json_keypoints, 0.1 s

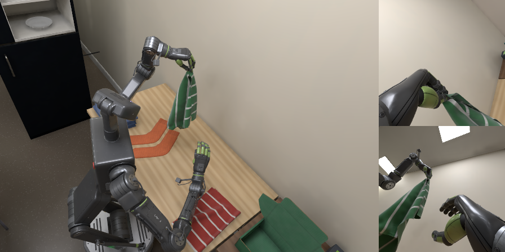R 458 -21 1137, 31 95 -3, 12 -1 99, 52, tips 15 13 124, 21 80 125, 4 81 125, -13 81 122, -27 82 110. L 436 200 1490, 57 -6 -82, -76 33 -55, 0, tips 15 -39 125, 22 -49 125, 4 -48 125, -13 -47 122, -28 -49 109. Base. Camera -4 -795 2217, 31 62 -72, 94 -31 14
{"right": {"points": [420.9, -135.3, 1140.8, 453.2, -20.9, 1101.3, 462.1, -21.4, 1172.9], "thumb": [15.0, 13.4, 124.3], "index": [20.7, 80.3, 125.3], "middle": [4.2, 80.8, 125.3], "ring": [-12.6, 81.1, 121.7], "little": [-27.5, 82.5, 109.6]}, "left": {"points": [367.5, 207.0, 1588.6, 428.2, 203.3, 1484.7, 443.5, 196.7, 1495.8], "thumb": [14.6, -39.4, 124.8], "index": [22.0, -49.5, 125.4], "middle": [4.4, -47.9, 125.5], "ring": [-12.5, -47.0, 121.8], "little": [-27.9, -48.6, 109.5]}, "base": [0.0, 0.0, 0.000]}

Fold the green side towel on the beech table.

{"right": {"points": [423.9, -134.5, 1129.5, 451.5, -14.5, 1106.5, 457.6, -23.9, 1177.6], "thumb": [15.1, 13.7, 124.3], "index": [20.7, 80.5, 125.3], "ring": [-12.6, 81.3, 121.7], "little": [-27.4, 82.6, 109.5]}, "left": {"points": [362.3, 200.5, 1592.0, 423.8, 193.9, 1488.6, 438.6, 186.6, 1499.9], "thumb": [20.7, -79.5, 101.7], "index": [18.0, -27.0, 113.9], "middle": [5.6, -36.3, 118.8], "ring": [-12.5, -47.7, 121.8], "little": [-27.8, -49.3, 109.3]}}
